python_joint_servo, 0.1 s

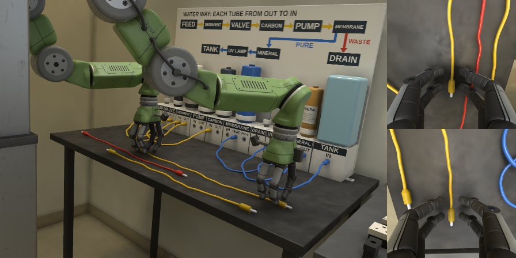R joints 29 -9 38 61 37 -109 7, 425 -379 25, 0 3 -100, 100 -1 0, 28, tips 19 -22 147, 18 22 147, -18 22 146, -18 -22 147. L joints -13 -10 25 79 144 114 156, 425 110 25, 0 -2 -100, -100 0 0, 27, tips 19 22 147, 18 -22 147, -18 -22 147, -18 22 147. Torso joints 847. Base. Camera -336 -730 351, 75 63 -21, 65 -75 9
right.servo_j([0.500, -0.160, 0.658, 1.061, 0.638, -1.907, 0.119])
right.gripper.move(0.028)
right.move_thumb(0.019, -0.022, 0.147)
right.move_index(0.018, 0.022, 0.147)
right.move_middle(-0.018, 0.022, 0.146)
right.move_ring(-0.018, -0.022, 0.147)
left.servo_j([-0.233, -0.182, 0.431, 1.384, 2.509, 1.987, 2.722])
left.gripper.move(0.027)
left.move_thumb(0.019, 0.022, 0.147)
left.move_index(0.018, -0.022, 0.147)
left.move_middle(-0.018, -0.022, 0.147)
left.move_ring(-0.018, 0.022, 0.147)
torso.move(0.847)
base.move(0.000, 0.000, 0.000)

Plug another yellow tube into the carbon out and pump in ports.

right.servo_j([0.499, -0.161, 0.657, 1.061, 0.636, -1.904, 0.119])
right.move_middle(-0.018, 0.023, 0.147)
right.move_ring(-0.018, -0.023, 0.147)
left.servo_j([-0.233, -0.184, 0.430, 1.385, 2.511, 1.984, 2.723])
left.gripper.move(0.028)
left.move_index(0.018, -0.023, 0.147)
left.move_ring(-0.018, 0.023, 0.147)
